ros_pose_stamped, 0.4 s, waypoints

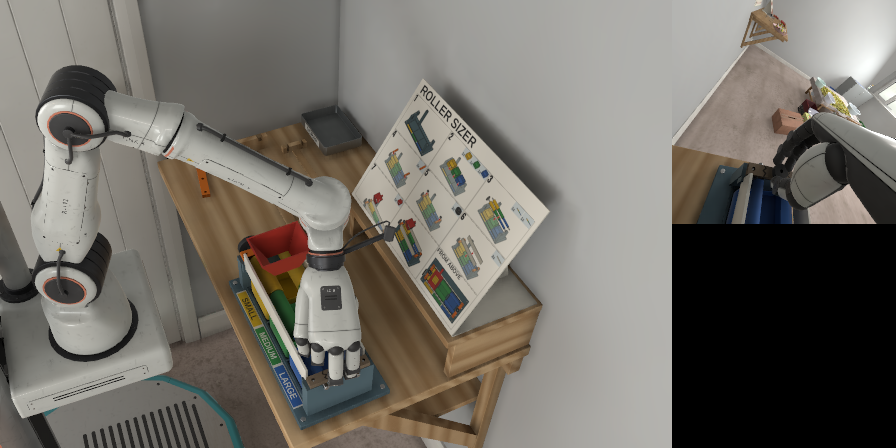R 454 -302 118, -1 1 -100, -30 -95 -1, 18, tips 22 46 176, 34 85 178, 8 86 177, -15 60 80, -31 60 72. Base. Camera 135 -995 1232, 28 65 -71, 92 -39 2
pose: {position: {x: 0.4538, y: -0.3017, z: 0.1177}, orientation: {x: -0.989, y: 0.151, z: 0.007, w: 0.004}}
gripper: {position: 0.0178}
thumb: {thumb_x: 0.0218, thumb_y: 0.0464, thumb_z: 0.1760}
index: {index_x: 0.0343, index_y: 0.0851, index_z: 0.1777}
middle: {middle_x: 0.0079, middle_y: 0.0859, middle_z: 0.1772}
ring: {ring_x: -0.0146, ring_y: 0.0601, ring_z: 0.0796}
little: {little_x: -0.0314, little_y: 0.0598, little_z: 0.0720}
base: {forward: 0.0000, left: 0.0000, turn_left: 0.000}

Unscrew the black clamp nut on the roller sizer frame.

pose: {position: {x: 0.4515, y: -0.3026, z: 0.1184}, orientation: {x: -0.993, y: -0.122, z: -0.002, w: 0.000}}
gripper: {position: 0.0028}
thumb: {thumb_x: 0.0220, thumb_y: 0.0701, thumb_z: 0.1680}
index: {index_x: 0.0322, index_y: 0.0746, index_z: 0.1744}
middle: {middle_x: 0.0088, middle_y: 0.0760, middle_z: 0.1727}
ring: {ring_x: -0.0149, ring_y: 0.0605, ring_z: 0.0794}
little: {little_x: -0.0308, little_y: 0.0597, little_z: 0.0718}
base: {forward: -0.0002, left: 0.0005, turn_left: 0.000}
